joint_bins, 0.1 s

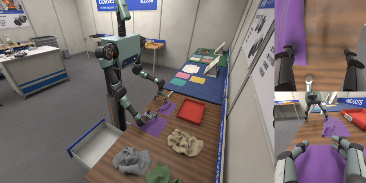R joints 10 -3 36 75 -76 -42, 364 15 850, 0 95 -31, 100 0 0, 60, tips 0 -39 146, 12 37 146, -12 37 146. L joints -14 5 92 5 -75 0, 339 268 828, 6 0 -100, -100 0 -6, 126, tips 0 75 145, 12 -73 147, -12 -73 147. Torso joints 923. Base. Camera 744 -845 1716, -46 70 -55, 84 54 -2

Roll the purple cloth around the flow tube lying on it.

128 128 128 128 128 128 122 128 128 128 128 128 128 128 128 128 127 128 133 128 124 128 255 128 128 128 128 128 128 128 128 128 128 128 128 128
